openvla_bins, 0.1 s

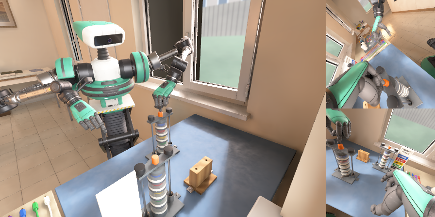R -271 80 710, 29 76 58, 67 26 -69, 49, tips 15 3 124, 15 90 125, 6 44 75, -10 40 66, -22 39 59. L -10 4 770, 4 91 41, 76 -29 58, 0, tips 21 -44 80, 17 -48 124, 6 -43 75, -10 -40 67, -22 -39 60. Base. Camera 583, -5 -91 -41

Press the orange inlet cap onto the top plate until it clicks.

128 128 128 128 128 128 129 128 128 128 128 128 128 128 128 128 128 128 128 128 128 128 128 131 129 128 128 128 0 128 128 128 128 128 128 128 128 128 128 128 128 128 128 128 128 128 128
